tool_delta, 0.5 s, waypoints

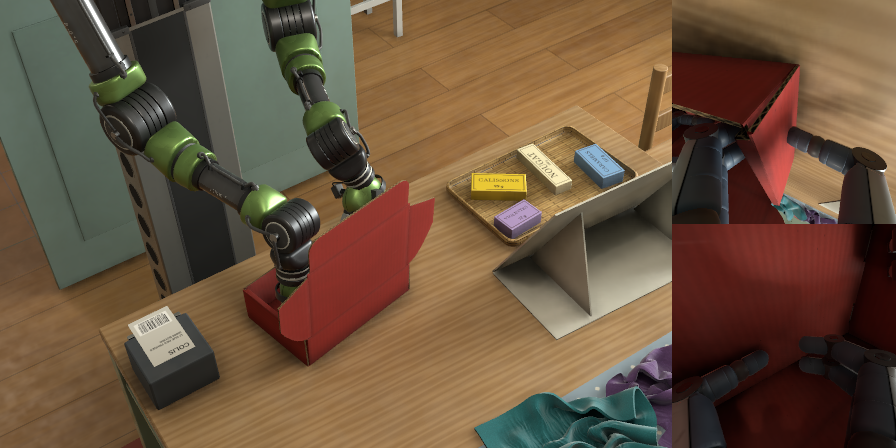R -84 1278 1137, 48 85 20, 65 -50 57, 29, tips 0 -24 129, 12 23 130, -12 22 130. L -29 1268 1275, -3 88 -46, 77 32 55, 4, tips 0 10 125, 12 -11 128, -12 -10 129. Base. Camera 1293, -5 68 73, 100 7 0

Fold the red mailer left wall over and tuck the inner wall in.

R497528469482504490481t500513493i500490496m500490496 L500504513484500499496t500491496i500507497m500510494 B500500500
